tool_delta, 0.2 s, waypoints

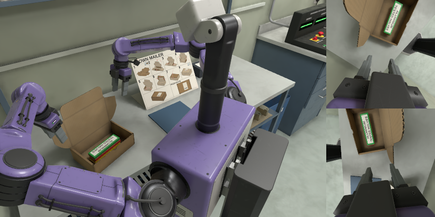R -212 607 930, -15 98 -15, -79 -2 61, 52. L -401 611 625, 9 98 16, 89 -1 -45, 49. Base. Camera 856, 0 61 79, 100 1 0

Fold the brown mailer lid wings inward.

R504535507501501500497 L522451503498502521500 B500500500
